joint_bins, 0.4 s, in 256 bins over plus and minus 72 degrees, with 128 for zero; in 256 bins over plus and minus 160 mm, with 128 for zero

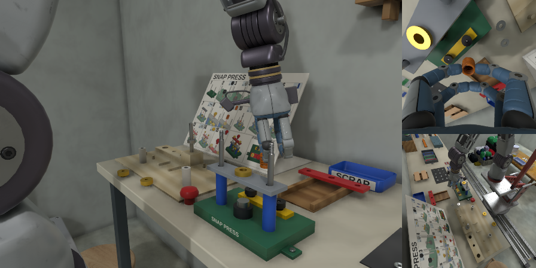R joints -8 18 123 -12 34 -30, 759 31 928, 12 -10 -99, 67 74 0, 18, tips 19 -17 131, 18 17 130, -18 5 130, -18 -5 130. Torso joints 374. Camera 325 -316 1104, 57 79 -22, 81 -59 -2

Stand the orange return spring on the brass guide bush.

128 112 136 128 141 165 7 128 128 128 128 128 128 128 128 128 128 128 128 128
